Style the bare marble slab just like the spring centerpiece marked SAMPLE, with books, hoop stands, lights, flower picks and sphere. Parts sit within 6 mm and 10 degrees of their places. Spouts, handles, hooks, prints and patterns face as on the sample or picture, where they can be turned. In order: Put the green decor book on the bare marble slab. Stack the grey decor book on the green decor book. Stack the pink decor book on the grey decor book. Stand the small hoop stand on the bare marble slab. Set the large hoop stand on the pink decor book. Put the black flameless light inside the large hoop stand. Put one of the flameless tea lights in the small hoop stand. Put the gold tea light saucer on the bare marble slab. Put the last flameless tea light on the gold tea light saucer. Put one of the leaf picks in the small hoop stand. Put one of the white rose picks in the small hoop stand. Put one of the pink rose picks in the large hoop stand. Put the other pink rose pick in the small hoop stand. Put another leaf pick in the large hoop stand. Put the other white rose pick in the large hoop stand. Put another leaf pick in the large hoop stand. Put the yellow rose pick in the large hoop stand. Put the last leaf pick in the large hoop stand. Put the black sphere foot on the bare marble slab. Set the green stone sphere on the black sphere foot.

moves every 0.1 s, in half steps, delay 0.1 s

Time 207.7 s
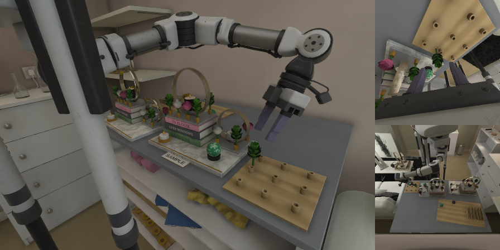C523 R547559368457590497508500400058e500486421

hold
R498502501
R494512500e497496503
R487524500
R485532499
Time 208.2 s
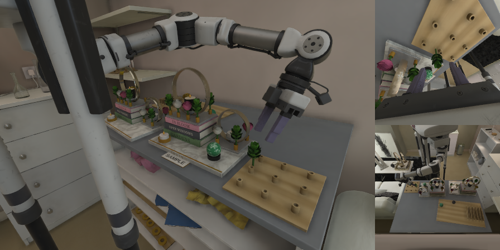C523 R546560368457590496508500400058e499486421

R483536500
R483536500
R485534499500500500475
R487530498
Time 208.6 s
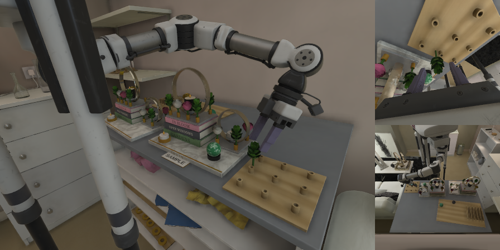C523 R543567368457590496508500400058e499489423

R489524500
R492516501
hold
hold
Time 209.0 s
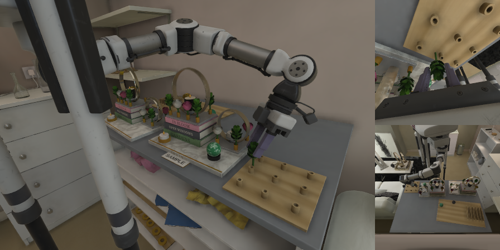C523 R541571367457590496508500400035e499491424

hold
R500486500
R495462504
R475436513500498500500
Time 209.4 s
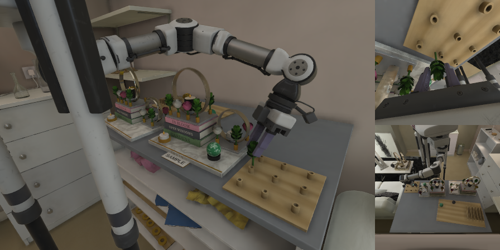C523 R540569367457590496508500400035e498490424

R450422526500494500500
R430414537499492498500
R420412543500492500500e418450563
R414412545500492500500e412464563
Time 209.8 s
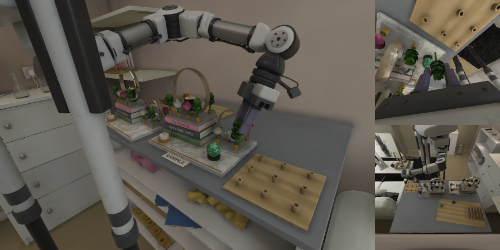C523 R529553373458591494512499401035e489480432

R413414548500492500500e405464557
R412416552501492502500e402480558
R412420558501492502500e398492555
R413430567501492502500
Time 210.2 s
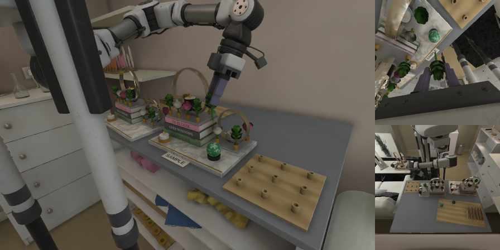C523 R512535384459591492518500402035e469473444

R414438575501492502500
R415446585499492503500
R418456592498492501500
R423468599500492500500
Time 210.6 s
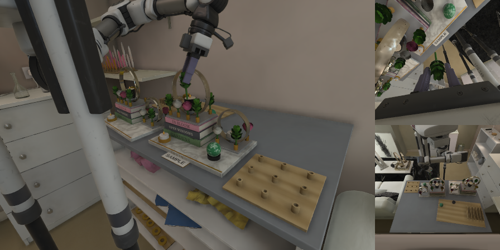C523 R494523400460591489524499403035e444469453

R425476605501492502500e376498503
R429486610501492502500e385504498
R432494613501492502500
R435500616501492502500e407514490
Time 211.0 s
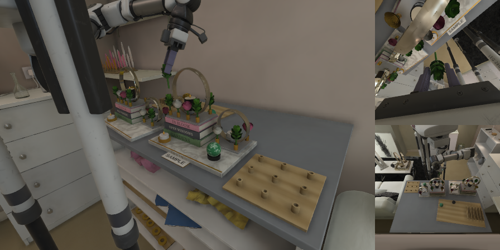C523 R479518422461591487529499404035e418470454

R437502617500492500500e414496477
R437500617500492500500e426494475
R435500616501492502500e439494477
R435502616501492502500e451500481
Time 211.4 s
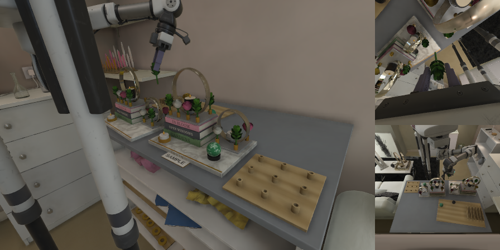C523 R465519445462591484535499406035e399471451

R436502618500492500500e460496482
R436504618500494500500e471496485
R436506618501494502500e481496490
R437510616501492502500e492502496
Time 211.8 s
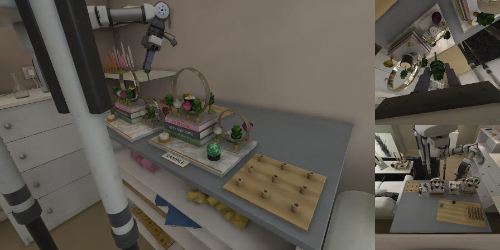C523 R452519469462591482540499408035e391470447

R439518610503492501500e497508503
R453544584502494499500e499520509
R472570552500494500500e505510507
R488580526e505512507
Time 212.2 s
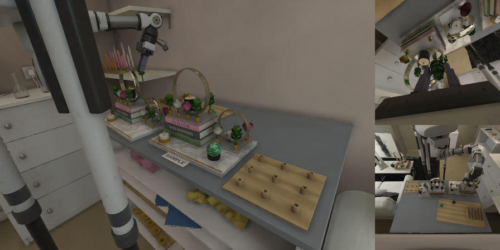C523 R441526489463591480545499411035e389472448

R497572510e501518508
R501560502
R500548500
R500526500
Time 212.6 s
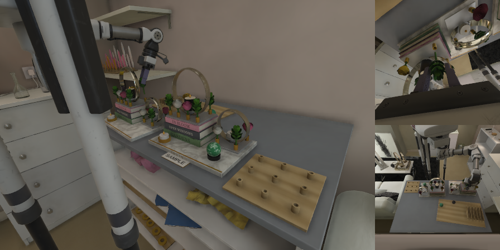C523 R440540491463590479546499411035e390476449

R500510500
hold
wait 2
R501502502
R503506501
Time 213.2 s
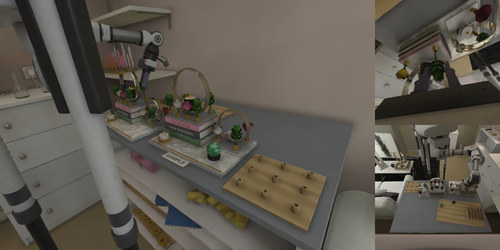C523 R440542491463591480546499411035e389477450

R502510499
R500510500
R500510500
R500510500
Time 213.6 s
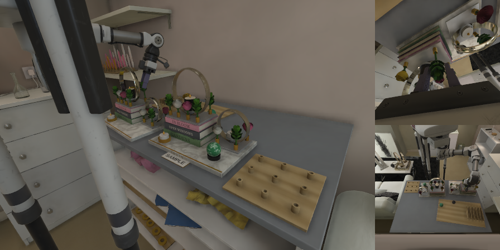C523 R440544491463591480546499411035e390478450

R500510500
R500510500
R500510500
R500510500
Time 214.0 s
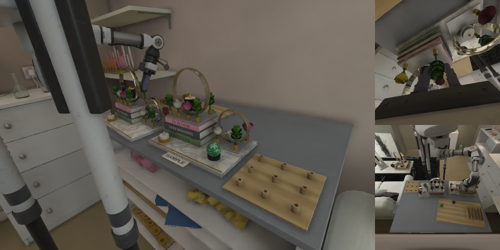C523 R440546491463591480546499411035e390479450

R500510500
R500510500501500502512
hold
hold
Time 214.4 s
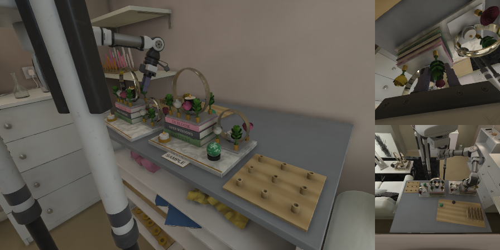C523 R440549491462590480546500411035e390480451

R500500500
hold
hold
hold
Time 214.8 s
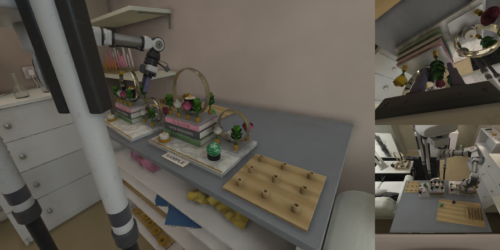C523 R440549491462590480546500411047e390480451

hold
hold
R508482504500500500519
R518462509
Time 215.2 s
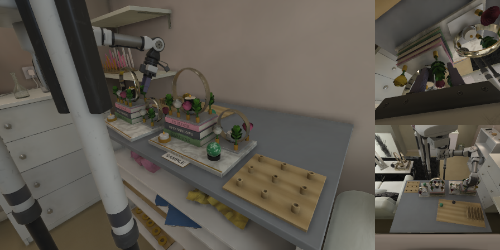C523 R440548491462590480546500411047e390480451

R532446512499502498500
R545450514499504498500
R570494511500512494500
R591548504501520491500
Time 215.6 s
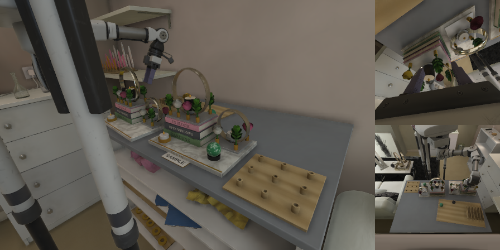C523 R448539493463591481544499410066e395477452

R602580500502524489500
R604586499504526488500
R602586500504526488500
R602586500504526488500
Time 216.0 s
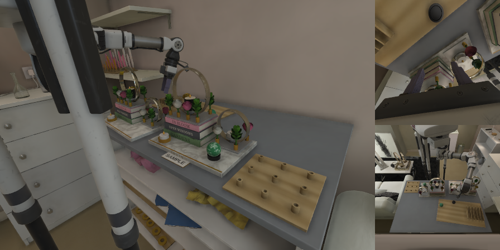C523 R469555493467594488528498404066e407485458

R596582500504524488500
R585572500505522490500
R564554501504516492500
R543536502502510495500
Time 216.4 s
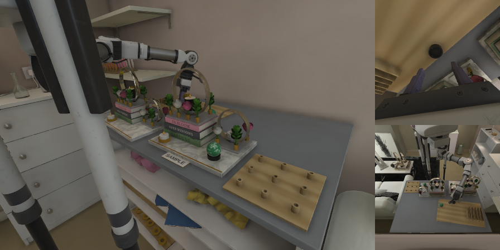C523 R488571493473596496511499401066e421495462

R522518501
R506506500502502499500
hold
hold
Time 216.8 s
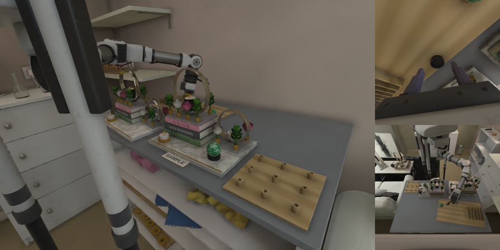C523 R492574493474596497508500400066e425498462

R496510499
R494522500
R491532499
R491534499500500500471
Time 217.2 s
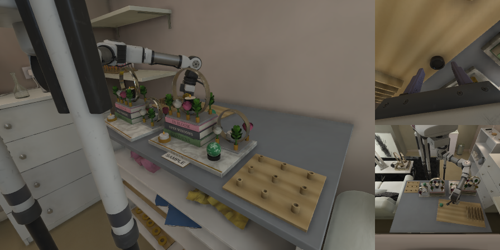C523 R491577493474596498508500400066e425499462

R491532499
R492524501
R496514499
R498506501
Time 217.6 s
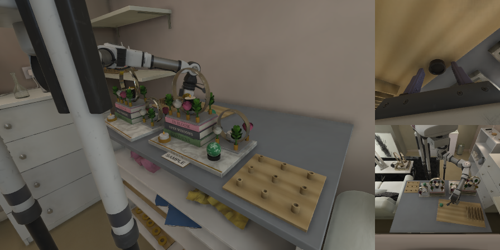C523 R490583493474596498508500400063e424502462

R500502500
hold
hold
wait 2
R499482498
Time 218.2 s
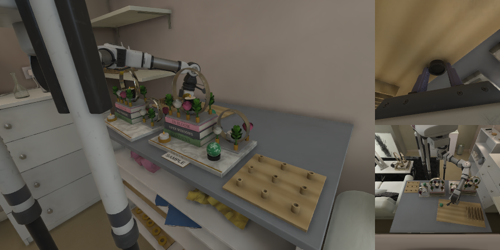C523 R490584493474596498508500400042e424502462

R497460497
R488432491
R479412482500502500500
R468398475
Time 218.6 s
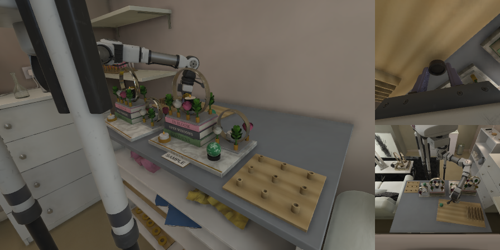C523 R488574492474597498508500400042e422498462

R462392469500502500500
R454396461498502501500
R442406450498502501500
R430426440498502501500
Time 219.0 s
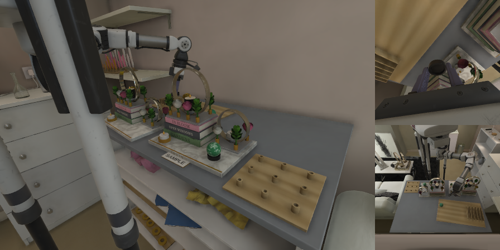C523 R480552485475597499506500400042e411485459

R418444431498502501500
R412466425498504501500e404476457
R407484423
R406506421498502501500
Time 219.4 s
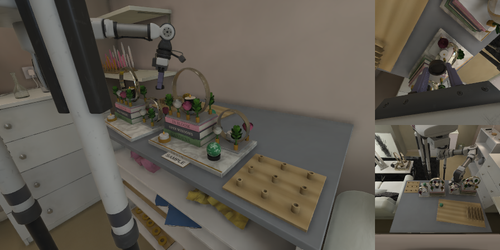C523 R463541470475597499503500400042e393476451

R410526424498502501500
R418552431498502501500
R430576440498502501500
R444596450498502501500
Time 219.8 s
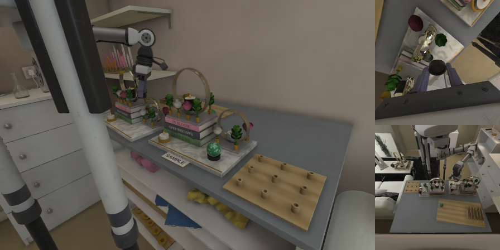C523 R445548455475597499502500400042e374477440

R457606462500502500500
R467602471500502500500
R475592477500502500500
R484570484
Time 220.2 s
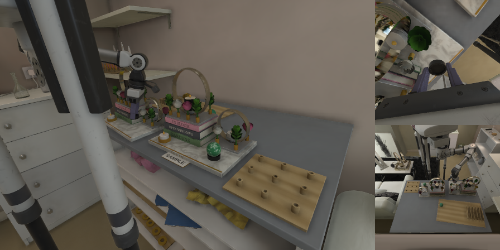C523 R436569447474597499500499400042e365486436

R494548494
R497524499
hold
R500500500
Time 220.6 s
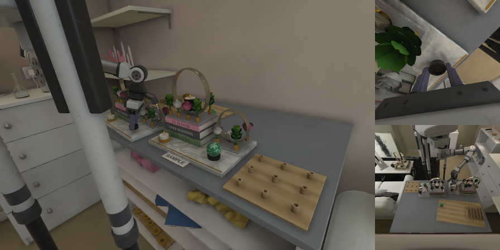C523 R435578446474597499500499400042e365491437

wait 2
R502506499
R502514499
R503516501
R500512500500500500515
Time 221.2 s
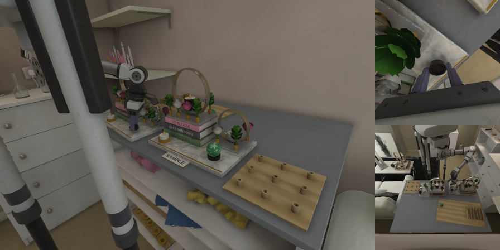C523 R435579446474597499500499400042e365492437

R500506500
hold
hold
hold
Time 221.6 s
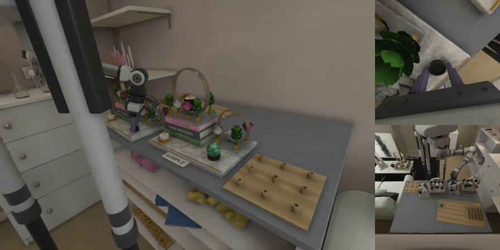C523 R435581446474597499500499400051e365493438

hold
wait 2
R504480501e499496498
R511458500
R513432500
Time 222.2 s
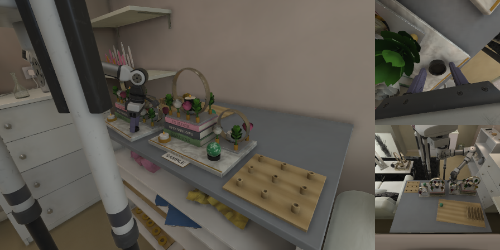C523 R435580446474597499500499400057e365493438

R510412499
R506392500
R508382504500498500513
R528388518
